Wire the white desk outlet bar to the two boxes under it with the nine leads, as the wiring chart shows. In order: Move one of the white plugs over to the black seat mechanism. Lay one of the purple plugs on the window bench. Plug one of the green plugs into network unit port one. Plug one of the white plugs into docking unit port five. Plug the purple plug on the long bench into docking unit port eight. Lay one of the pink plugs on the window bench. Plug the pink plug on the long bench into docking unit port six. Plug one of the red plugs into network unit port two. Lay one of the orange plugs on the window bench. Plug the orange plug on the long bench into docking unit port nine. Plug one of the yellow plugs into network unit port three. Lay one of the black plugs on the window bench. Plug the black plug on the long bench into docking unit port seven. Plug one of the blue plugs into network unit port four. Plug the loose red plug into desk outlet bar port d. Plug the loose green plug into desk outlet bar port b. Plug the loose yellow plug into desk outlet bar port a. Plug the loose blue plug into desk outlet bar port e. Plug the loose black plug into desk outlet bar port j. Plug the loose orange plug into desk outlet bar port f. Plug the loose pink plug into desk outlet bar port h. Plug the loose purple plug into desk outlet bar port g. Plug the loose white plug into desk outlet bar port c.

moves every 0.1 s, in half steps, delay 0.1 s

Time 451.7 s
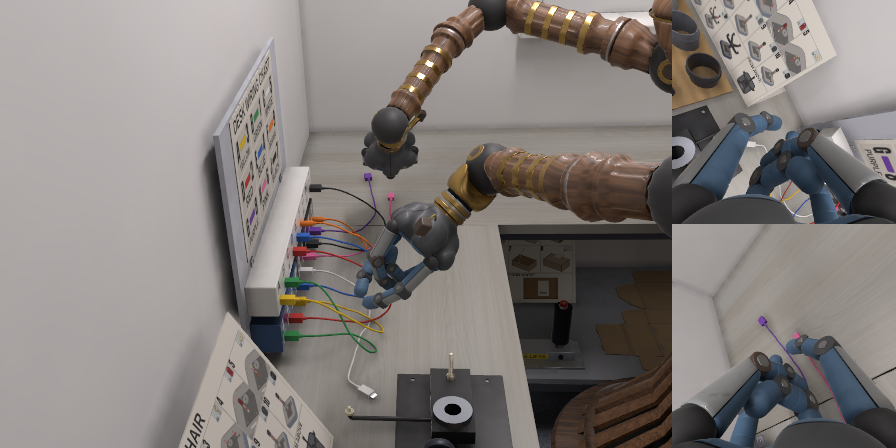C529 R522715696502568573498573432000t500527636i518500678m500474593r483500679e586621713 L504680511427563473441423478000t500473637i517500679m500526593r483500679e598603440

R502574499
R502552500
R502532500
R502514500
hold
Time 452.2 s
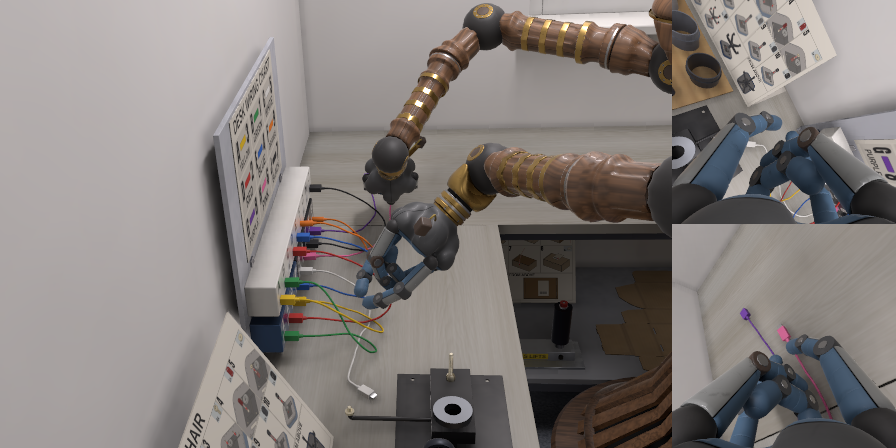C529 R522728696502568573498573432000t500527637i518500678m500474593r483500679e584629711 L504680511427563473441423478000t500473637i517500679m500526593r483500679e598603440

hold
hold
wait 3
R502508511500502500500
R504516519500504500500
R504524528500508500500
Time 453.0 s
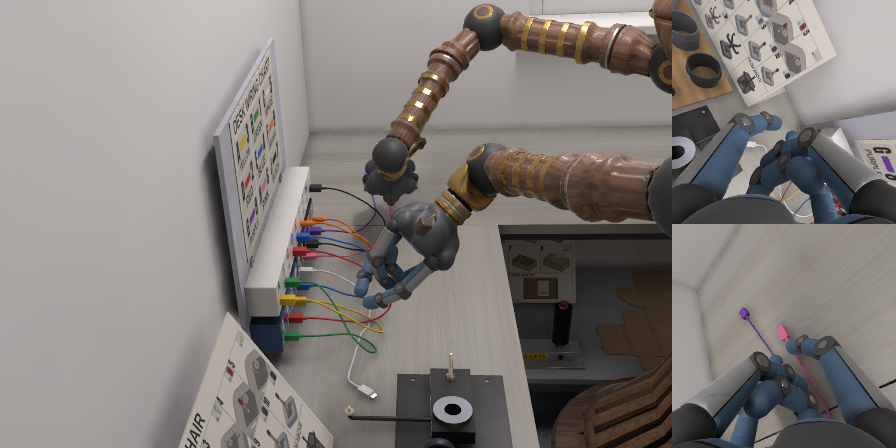C529 R522729697503568573497573432000t500527637i518500678m500474593r483500679e584630712 L504680511427563473441423478000t500473637i517500679m500526593r483500679e598603440

R501528529502508500500
R503528523
R503524513500502502500
R503518511
R503516511e495510495
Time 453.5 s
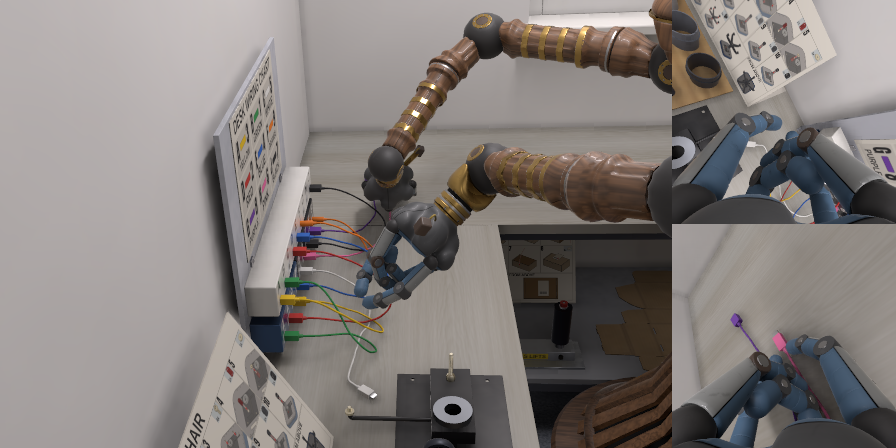C529 R522736703506568573494573432000t500527636i518500678m500474593r483500679e585635713 L504680511427563473441423478000t500473637i517500679m500526594r483500679e598603440

R502516507
R501518502i500502501r498502500
R503516503i500505502r496505501
Ri501510503r494511502
R503512503i503516503r492516504
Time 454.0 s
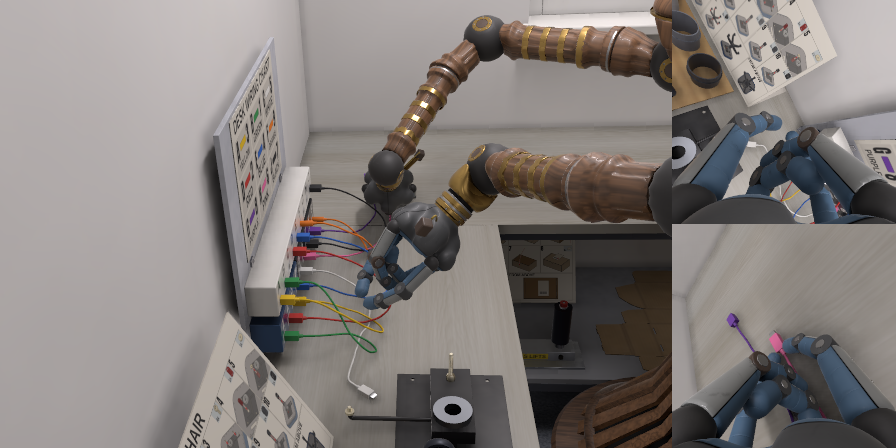C529 R522738704506567574493574433000t500527637i514495678m500474593r484495677e584636712 L504680511427563473441422478000t500473637i517500679m500526593r483500679e597603440

Ri507518504r491518505
Ri510518505
hold
Ri487502493r514502494
Ri478503486r522502486
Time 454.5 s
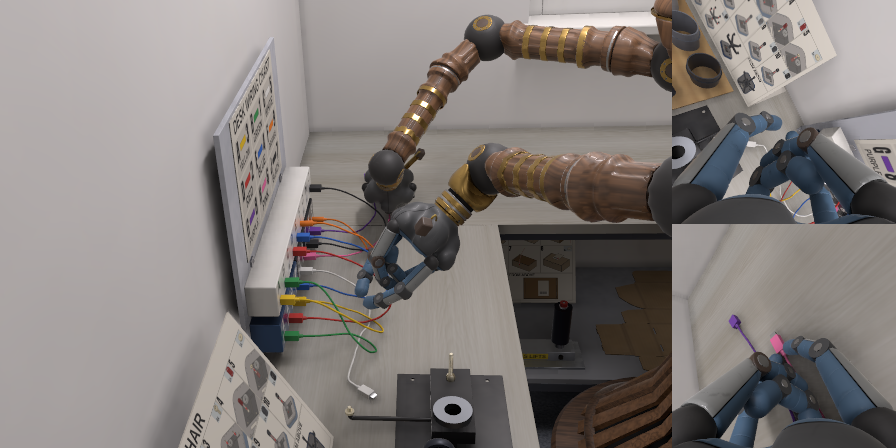C529 R522737704506567574493574434000t500527637i514497679m500474593r485498678e584636712 L504680511427563473441422478000t500473637i517500679m500526593r483500679e597603440

hold
hold
hold
hold
hold
hold
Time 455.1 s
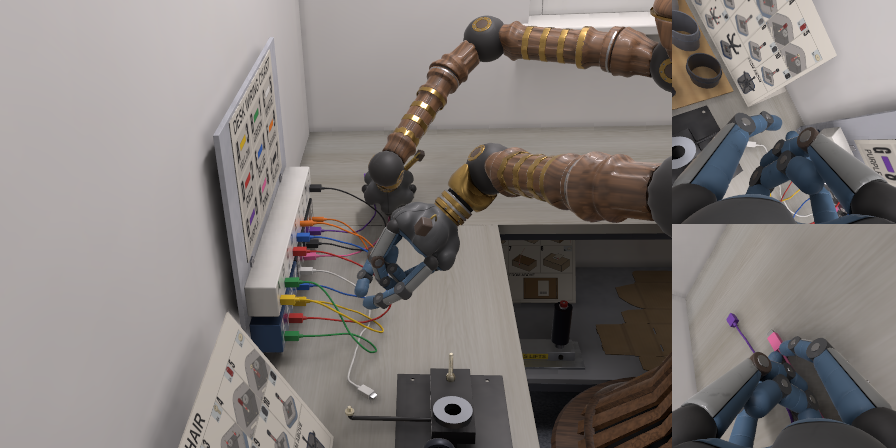C529 R522738704506567574493574433000t500527636i510494677m500474593r488495676e584636712 L504680511427563473441422478000t500473637i517500679m500526594r483500679e597603440

hold
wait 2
R503508505
R504506507
R503500511
R504494515r519504487
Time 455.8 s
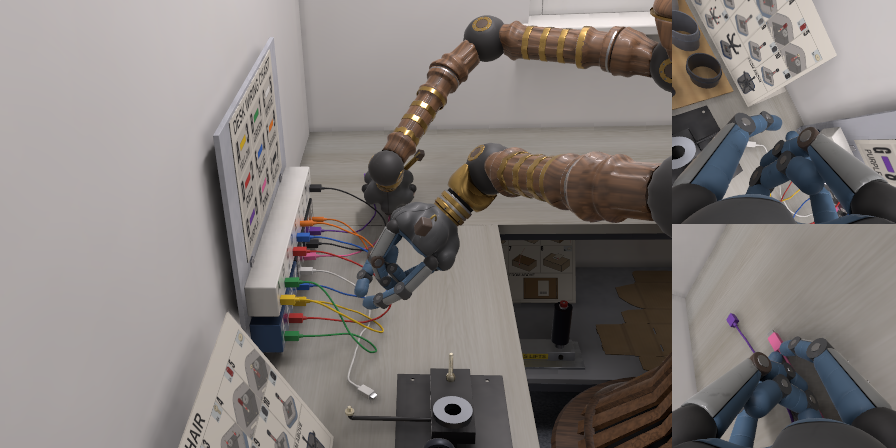C529 R522738704506567574494574433000t500527637i510496677m500474594r488496676e584635713 L504680511427563473441423478000t500473637i517500679m500526593r483500679e598603440

R504492515i481503487
R504488509i482500487r518500487
R504478499500500500500r518499487
R509468488
R520456470502500499500
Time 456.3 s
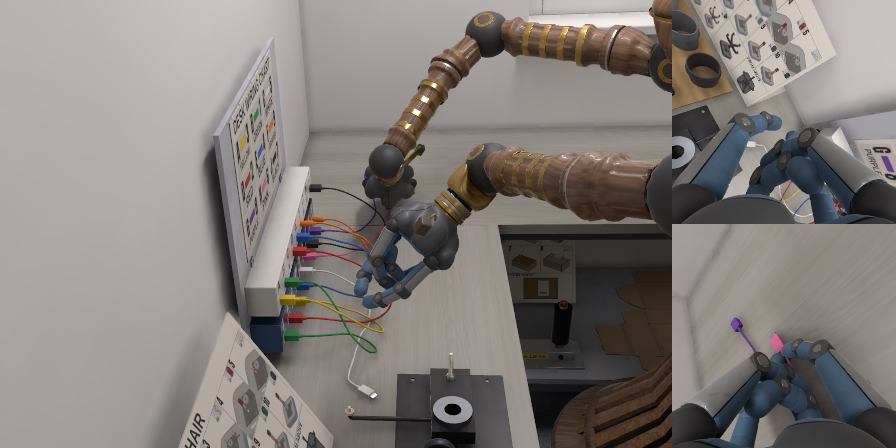C529 R523734706506568573494574433000t500527636i510499677m500474594r488499676e586632715 L504680511427563473441422478000t500473637i517500679m500526593r483500679e598603440

R530448454504500499500e488470481
R542450438506496499500e486464474
R549454425506492499500e479446458
R551458418506486499500e477446451
R547458415504480499500e480462456
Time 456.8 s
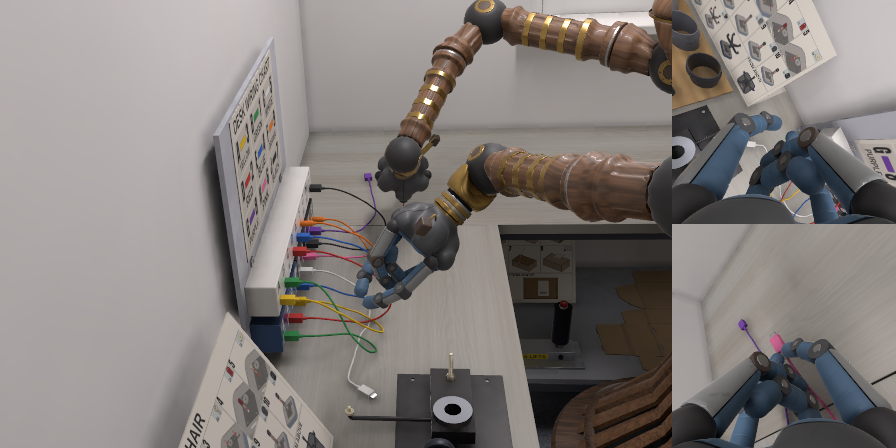C529 R533721690502564576497576436000t500527637i510498677m500474593r488499676e583619707 L504680511427563473441422478000t500473636i517500679m500526593r483500679e598603440

R542464420502476499500e484468463
R535468424500474498500e482448446
R530470427500474498500e483446442
R528468429500474500500e487466452
R523468430500472500500e490476465
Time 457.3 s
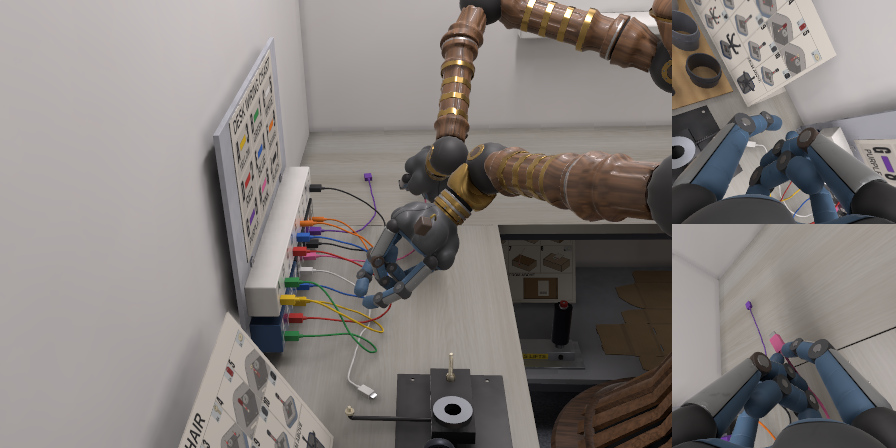C529 R542712668483563576513578439000t500527637i510498677m500474593r488499676e579607695 L504680511427563473441423478000t500473637i517500679m500526593r483500679e598603440

R519468432500468498500e492476465
R506470442499464498500
R491472454498464500500e503488497
R474476471498466500500e508490510
R464482485498466500500
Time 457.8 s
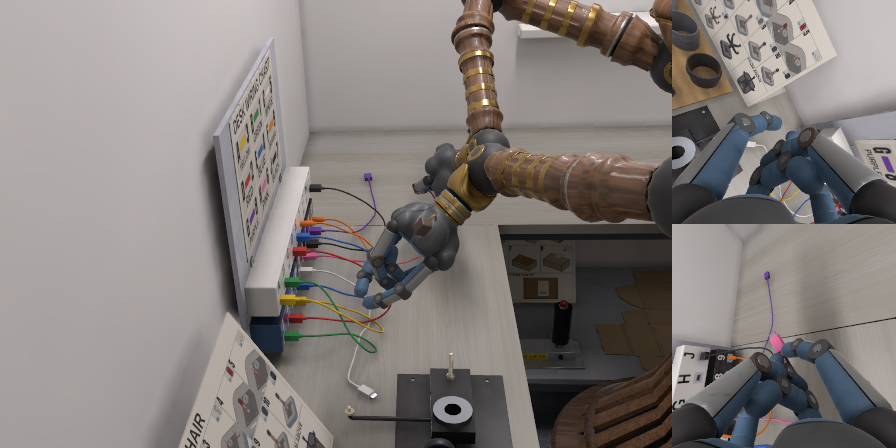C529 R542704651460563567532577446000t500527637i510498677m500474594r488499676e579601691 L504680511427563473441423478000t500473636i517500679m500526594r483500679e598603440

R460486496498468500500
R459486500498470500500e520498538
R456486502498470501500e521516550
R456488502498470501500e521526557
R456488502498470500500e523528557
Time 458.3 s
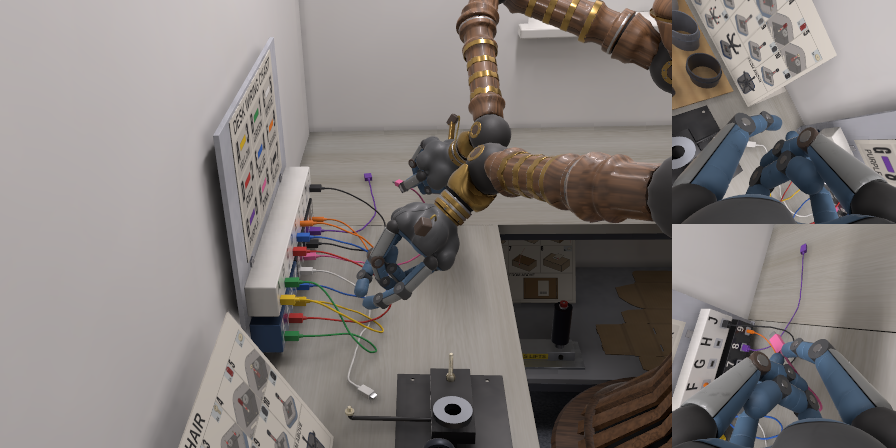C529 R529700649443564552547577456000t500527637i510498677m500474594r488499676e585601702 L504680511427563473441423478000t500473637i517500679m500526593r483500679e598603440

R456486502498470500500e526528556
R456486502498470501500e527514548
R456486502498470501500e528500538
R454486501498470501500e528512544
R454486503498470500500e530528553
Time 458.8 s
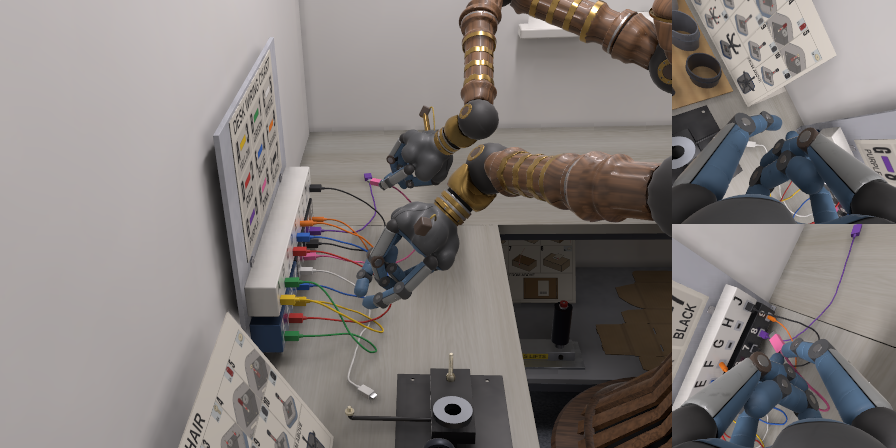C529 R516697648432565534558576471000t500527637i510498677m500474593r488499676e592604714 L504680511427563473441423478000t500473636i517500679m500526594r483500679e598603440

R455488506498470500500e530520544
R454488503498470501500
R454490501498472501500
R454492503498472500500
R456500504498476500500
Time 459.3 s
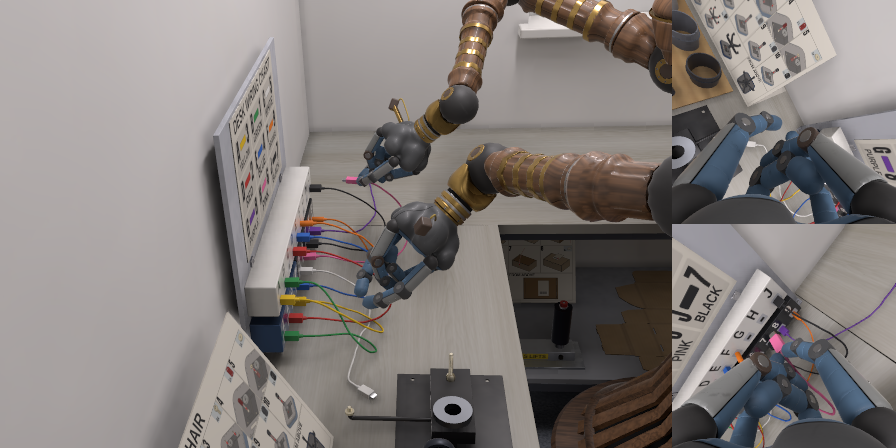C529 R503694648426566515564575487000t500527637i510498677m500474594r489499676e599605723 L504680511427563473441423478000t500473637i517500679m500526593r483500679e598603440

R460510505498482500500
R464520504498490500500
R470526505
R474528504
R475528502500498502500
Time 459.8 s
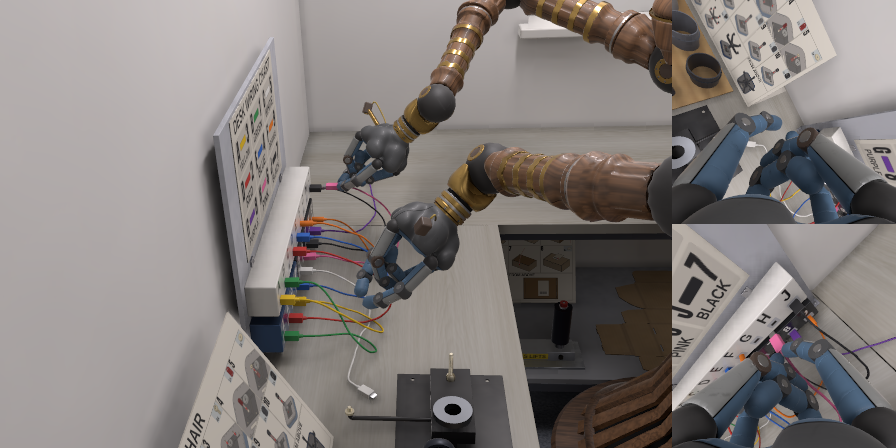C529 R492698648426567506566575494000t500527636i510498677m500474594r489499676e597610723 L504680511427563473441423478000t500473637i517500679m500526594r483500679e598603440

R479526503
R483522504
R489514502
R493508502
hold
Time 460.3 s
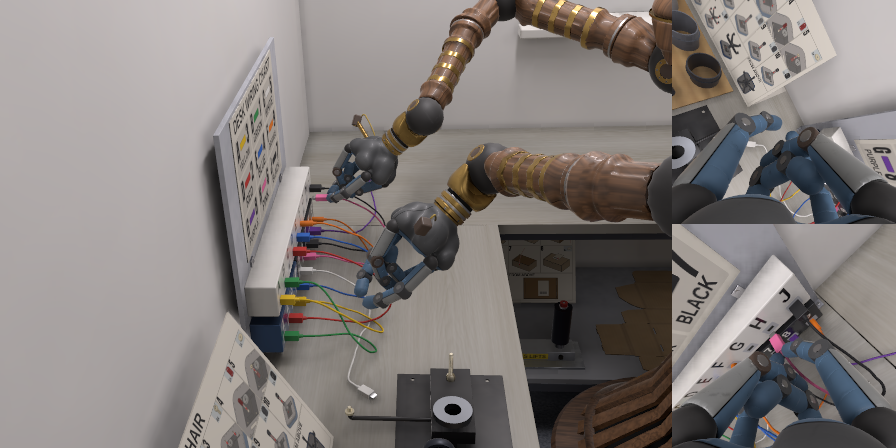C529 R486704649425566506566575494000t500527637i510498677m500474593r489499676e595615722 L504680511427563473441423478000t500473637i517500679m500526593r483500679e598603440

hold
hold
hold
hold
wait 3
R492500500505502497500
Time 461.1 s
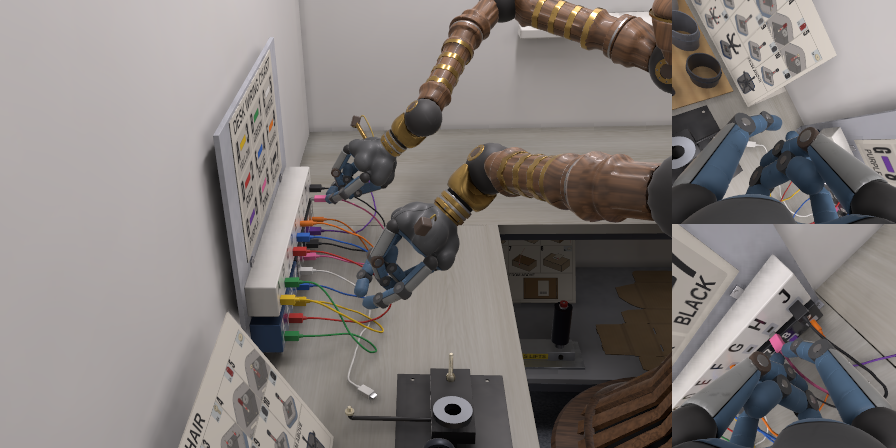C529 R486705649425566505566575494000t500527636i510498677m500474594r489499676e595615722 L504680511427563473441423478000t500473637i517500679m500526593r483500679e598603440

R480500499509502496500
R480496499
R489494502
R493494502
R495498503
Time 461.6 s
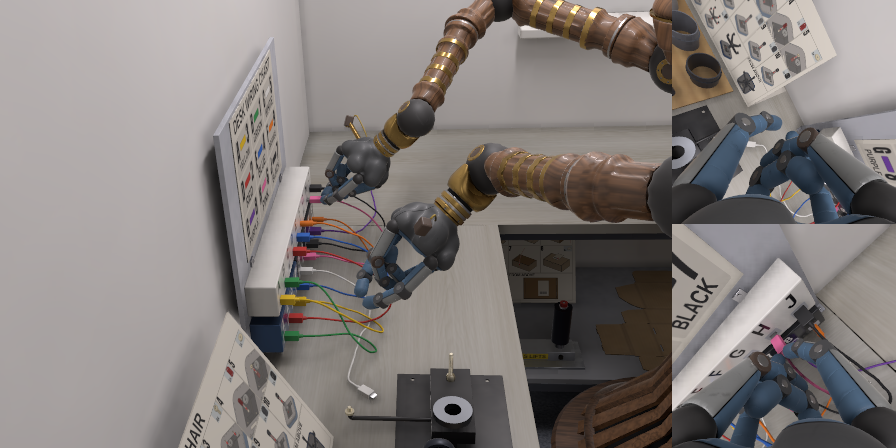C529 R483704649427567509567574497000t500527637i511501677m500474593r489501676e592613718 L504680511427563473441422478000t500473637i517500679m500526593r483500679e598603440

hold
hold
hold
R493498502
R489496502
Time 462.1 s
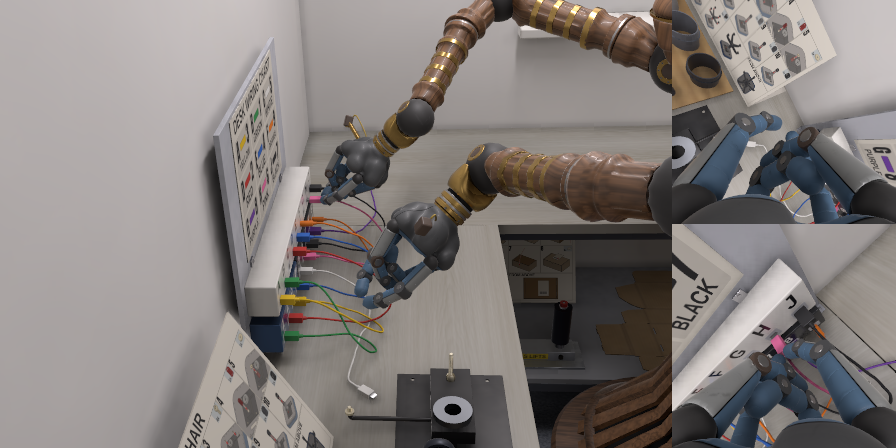C529 R483705649427567509567574497000t500527637i511502677m500474594r489502676e592614718 L504680511427563473441422478000t500473637i517500679m500526593r483500679e598603440

R485494503
R479492503
R474494504e489498485
R470492505
R472496504
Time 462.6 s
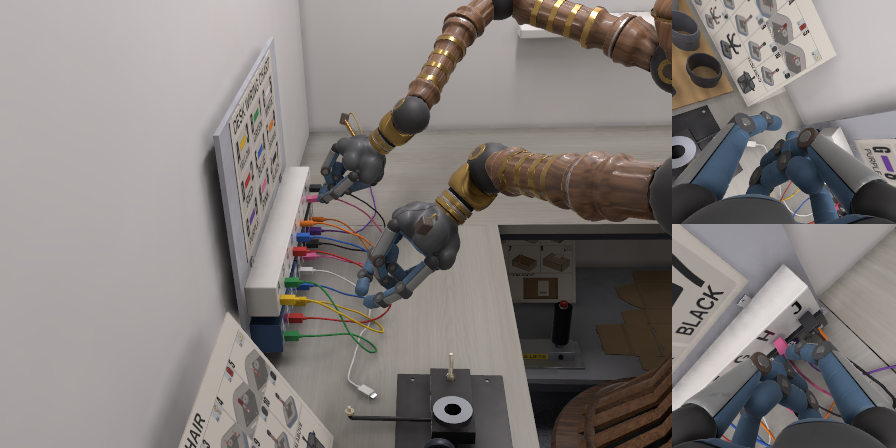C529 R480703649427568509568573497000t500527636i511507676m500474594r489506675e591612716 L504680511427563473441422478000t500473637i517500679m500526593r483500679e598603440

R476496505
hold
hold
R489502503
R497506503
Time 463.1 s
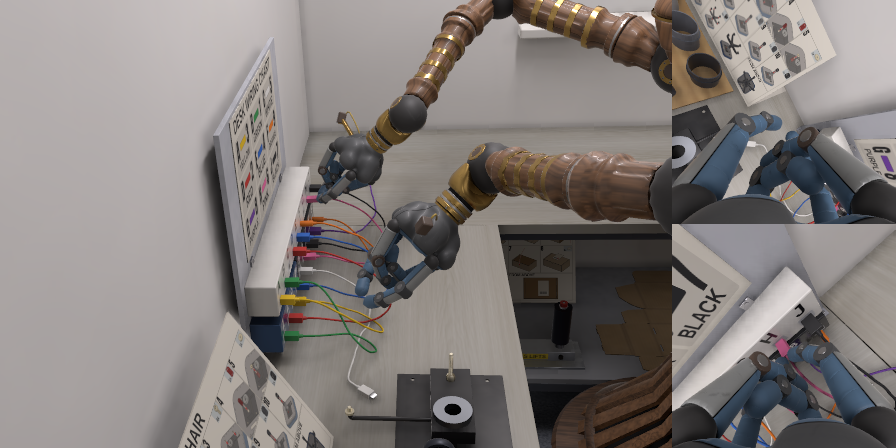C529 R480703649427568509568573497000t500527637i511509676m500474593r489507675e591612716 L504680511427563473441422478000t500473636i517500679m500526593r483500679e598603440

R505508503
R508508502
R506504501
hold
hold
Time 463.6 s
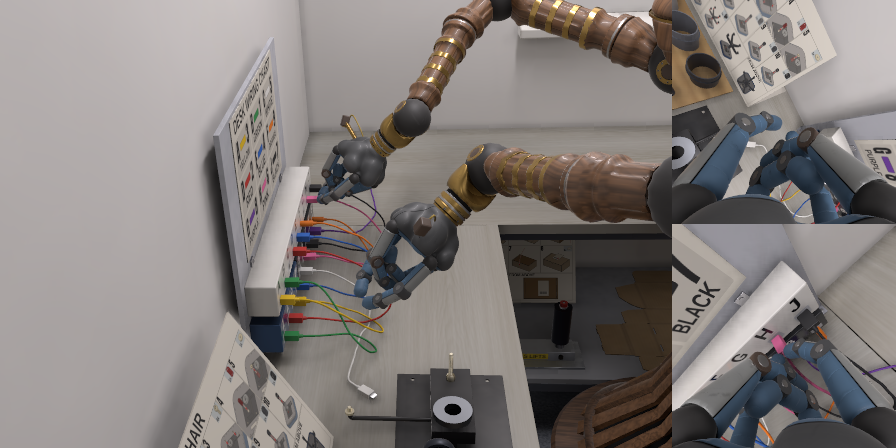C529 R481704649427567509567574497000t500527637i511501676m500474593r489500675e591613717 L504680511427563473441423478000t500473637i517500679m500526593r483500679e598603440

Ri503499498r496500498
Ri511500500r489500500
hold
Ri511500502r489500502
Ri502500502r499500503
Ri497499502r504500502
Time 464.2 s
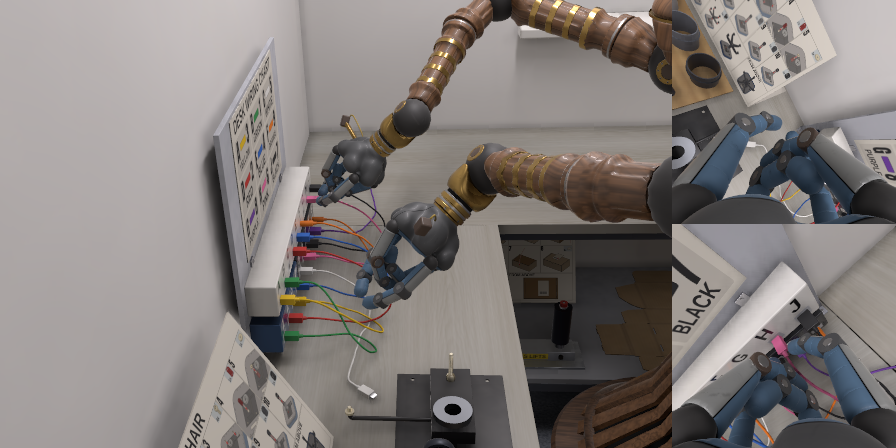C529 R481704649426567509567574497000t500527637i522501676m500474594r478500675e591613717 L504680511427563473441423478000t500473636i517500679m500526594r483500679e598603440

R502500500i495499501r507500501
Ri496499501r504500501
hold
Rr500500501
Rr500500501
